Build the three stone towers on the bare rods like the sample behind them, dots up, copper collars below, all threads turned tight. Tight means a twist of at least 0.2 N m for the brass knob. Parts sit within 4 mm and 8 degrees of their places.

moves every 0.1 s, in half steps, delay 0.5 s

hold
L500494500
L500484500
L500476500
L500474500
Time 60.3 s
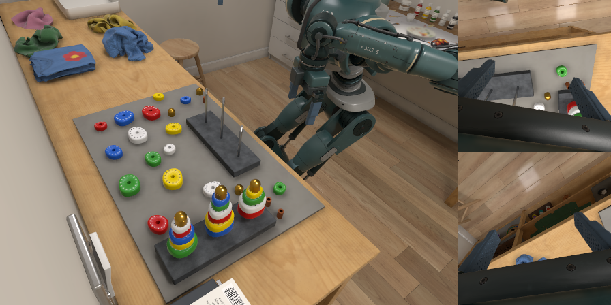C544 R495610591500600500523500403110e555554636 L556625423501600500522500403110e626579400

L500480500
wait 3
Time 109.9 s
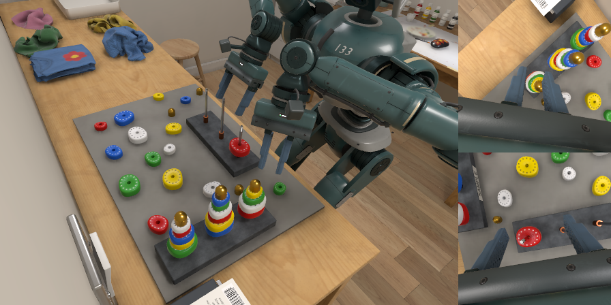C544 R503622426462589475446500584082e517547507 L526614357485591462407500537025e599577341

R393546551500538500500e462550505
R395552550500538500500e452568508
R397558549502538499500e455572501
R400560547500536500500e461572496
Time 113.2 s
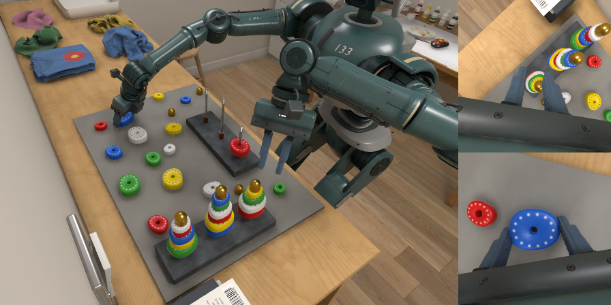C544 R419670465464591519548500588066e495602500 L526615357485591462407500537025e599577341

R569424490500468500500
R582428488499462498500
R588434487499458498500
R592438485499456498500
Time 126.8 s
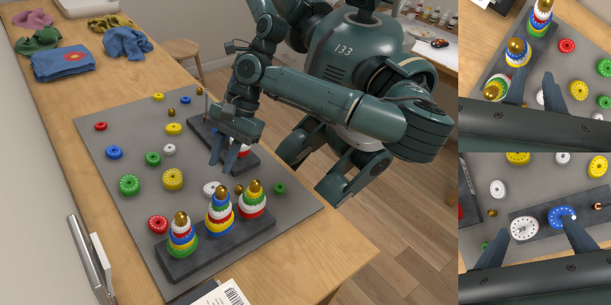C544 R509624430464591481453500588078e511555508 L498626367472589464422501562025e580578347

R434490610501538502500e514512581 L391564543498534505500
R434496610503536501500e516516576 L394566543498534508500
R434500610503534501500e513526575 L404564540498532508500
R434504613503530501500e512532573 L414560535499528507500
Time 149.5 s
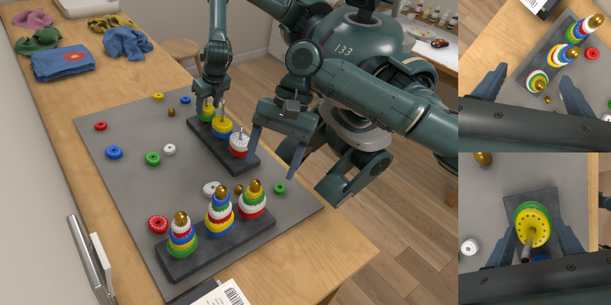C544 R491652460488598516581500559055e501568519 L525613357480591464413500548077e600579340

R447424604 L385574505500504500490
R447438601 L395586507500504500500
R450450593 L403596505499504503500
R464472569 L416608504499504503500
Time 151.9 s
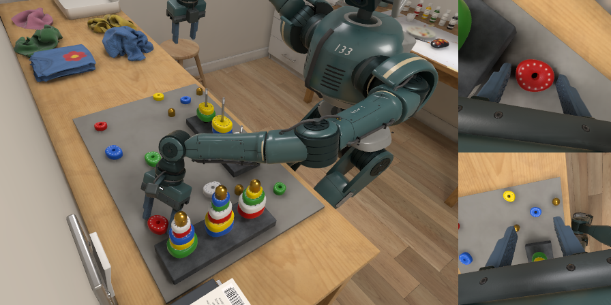C544 R470614500488598517581500559055e514563555 L465671360478591465416500554066e550605367

L504464507500502500490
L512440530501504502500
L520424558501508502500
L528418578500512500500
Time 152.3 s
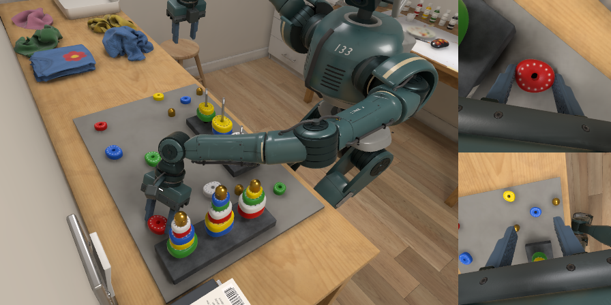C544 R470614500488598517581500559055e514563555 L465671360478592466416500555053e549605368

L533424591499514498500
L537430598499514498500
L538434600500514500500
L539436602500514500500
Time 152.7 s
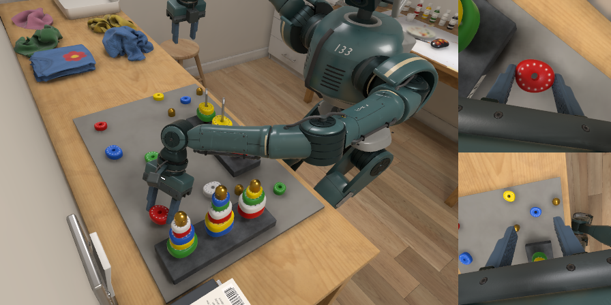C544 R470614500488598517581500559055e514563555 L467663364477591467417499556053e551601366

L539440602500514500500
L538444604500514500500
L540446608502514499500e488460533
L539448606502514499500
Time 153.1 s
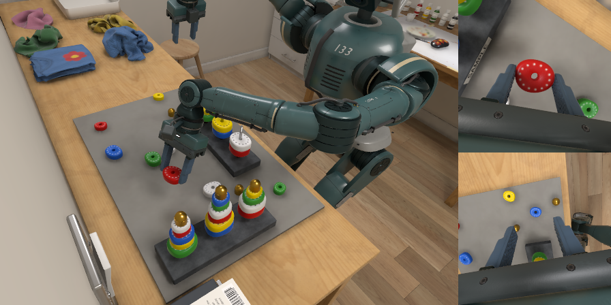C544 R470614500488598517581500559055e514563555 L474647384474591469423500564053e553591364

L538450604500516500500
L537458598500514500500
L532468585500512500500
L524482562502510499500
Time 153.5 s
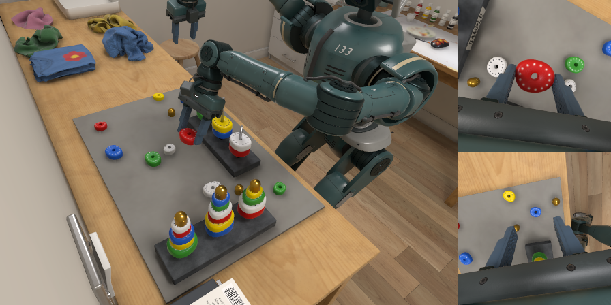C544 R470614500488598517581500559055e514563555 L482635406470591471430500572053e553583367

L515494537
L507500517500502500500
hold
hold
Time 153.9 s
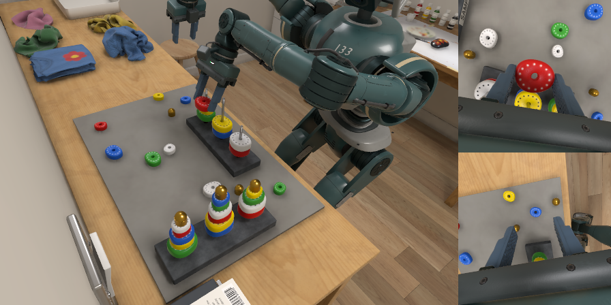C544 R470614500488598517581500559055e514563555 L491625427468591475438500579053e549576376

hold
hold
L512502505
L525504512
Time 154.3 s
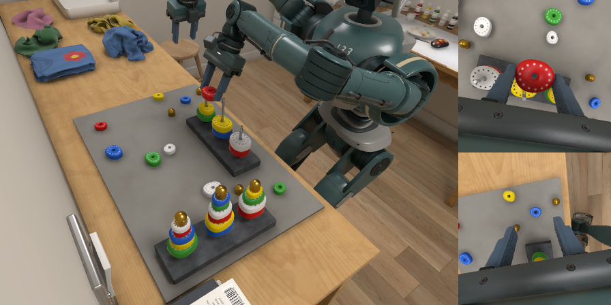C544 R470614500488598517581500559055e514563555 L493623434467591476441500581053e548574381

L535504520
L539506522500498500500
L533512519
L523514513
L510518506
L503522501
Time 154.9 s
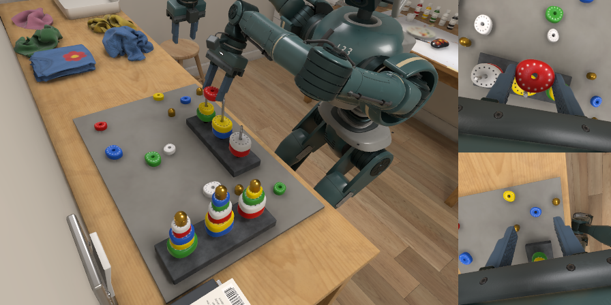C544 R470614500488598517581500559055e514563555 L496624435467591476441500581053e548573381

L500526500
L500532500
L500546500
L500560500
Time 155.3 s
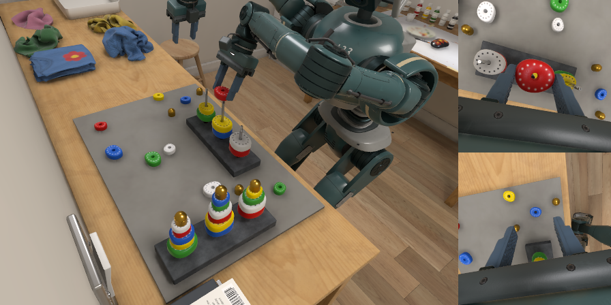C544 R470614500488598517581500559055e514563555 L503626439467591476441500580053e548573382

L500566500
L500562500
L500546500
L500530500500500500510
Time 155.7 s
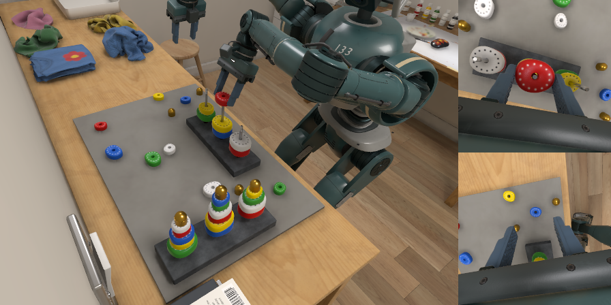C544 R470614500488598517581500559055e514563555 L503632439467591476441500580053e546576382

L500514500
hold
hold
hold
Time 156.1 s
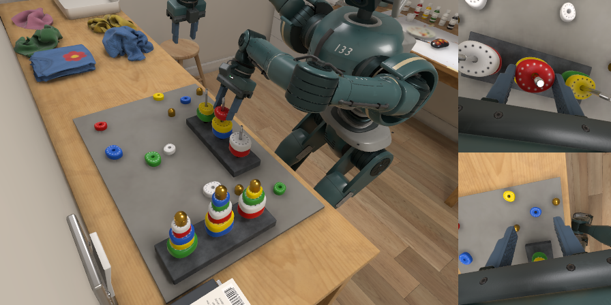C544 R470614500488598517581500559055e514563555 L503645439467591476441500580053e544582382

hold
hold
hold
L497482499
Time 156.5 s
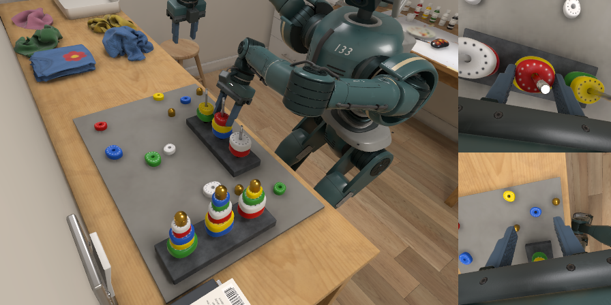C544 R470614500488598517581500559055e514563555 L503649439467591476441500580059e543584382

L494464497e508476498
L475448488
L455448479500502500500
L425474466502504499500
L402508457502504499504
L395538452500504500500
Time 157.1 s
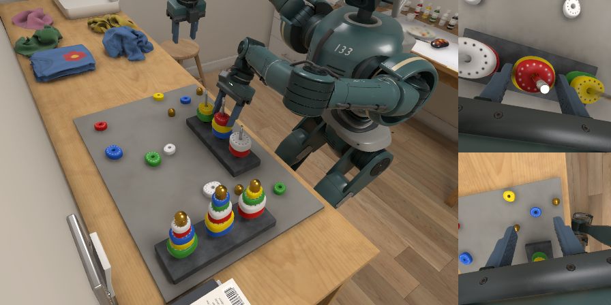C544 R470614500488598517581500559055e514563555 L503648439467591476441500581063e544584382

L396554454
L398564455500504500500
L402568457
L410566460498504501500
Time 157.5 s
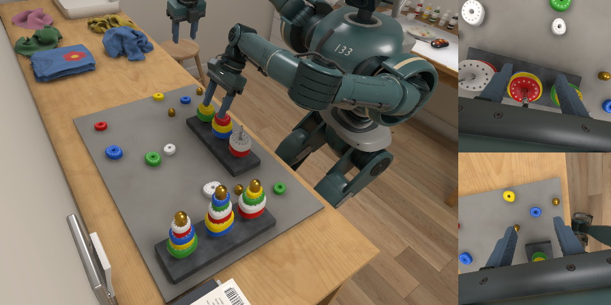C544 R470614500488598517581500559055e514563555 L493639435467591477442500581063e545580381

L422560465
L444544476
L465528485
hold
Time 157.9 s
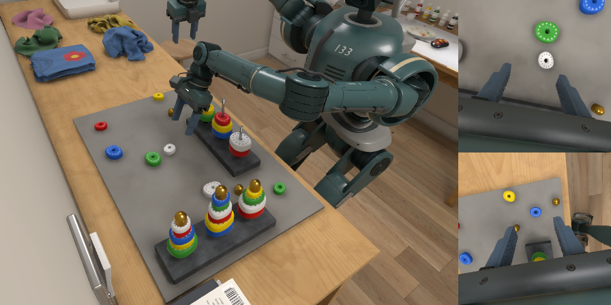C544 R470614500488598517581500559055e514563555 L471648425467592478444500583067e542590384

L496506500
L500502500501500502500
hold
hold
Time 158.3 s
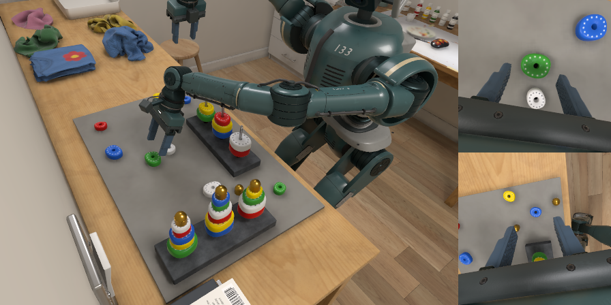C544 R470614500488598517581500559055e514563555 L454660418467592478445501584067e538600393

L498514501
L497530499
L498542501
L498540501
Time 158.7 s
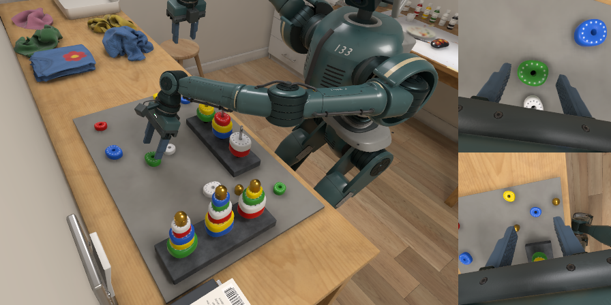C544 R470614500488598517581500559055e514563555 L452662417466591478446500584067e537601395

L500530500
L500520500500500500460
L500510500500500500460
L500502500500500500460
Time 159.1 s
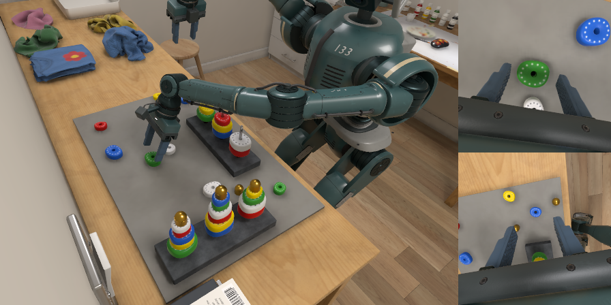C544 R470614500488598517581500559055e514563555 L452665417466591478445500584067e537603395

L500500500500500500460
L500500500500500500490
L500500500500500500490
L500498500500500500490
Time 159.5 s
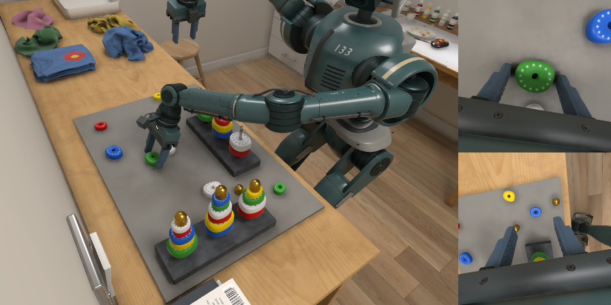C544 R470614500488598517581500559055e514563555 L452671417466591478445500584067e537607396

L500484500
L507464501
L528436501
L553418501500502500500
L575412500
